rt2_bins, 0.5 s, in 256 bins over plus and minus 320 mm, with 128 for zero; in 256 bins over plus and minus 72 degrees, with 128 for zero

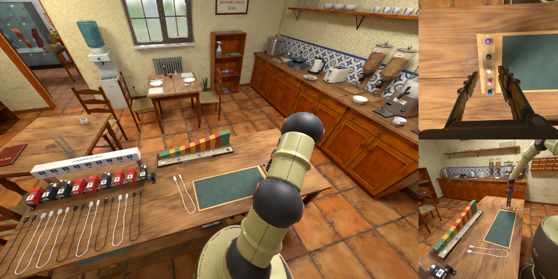R 256 -583 91, 0 0 -100, 38 92 0, 52. Base. Camera 40 133 947, 58 -44 -68, -61 -79 0

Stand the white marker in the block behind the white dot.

0 128 128 123 128 128 128 200 128 128 128
